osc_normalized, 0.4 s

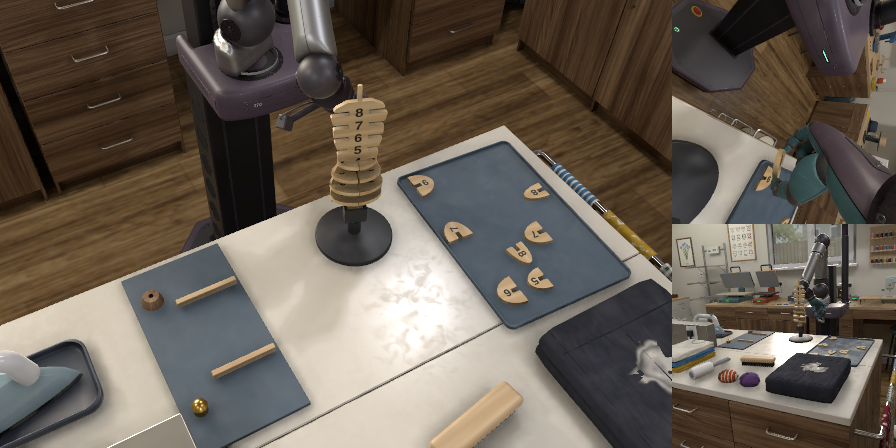R 381 101 986, 50 39 -77, -86 35 -38, 25, tips 13 22 124, 15 79 125, 6 45 62, -10 43 56, -22 42 51. Base. Camera 1242 -486 1950, -56 34 -75, 50 87 1

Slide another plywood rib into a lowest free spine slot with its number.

[0.001, -0.003, 0.000, 0.000, 0.000, 0.000, 0.80, 0.000, 0.000, 0.000, 0.000, 0.000, 0.000, 0.000, 0.000, 0.000, 0.000, 0.000, 0.000, 0.000, 0.000, 0.000, -0.076, -0.597, -0.005]
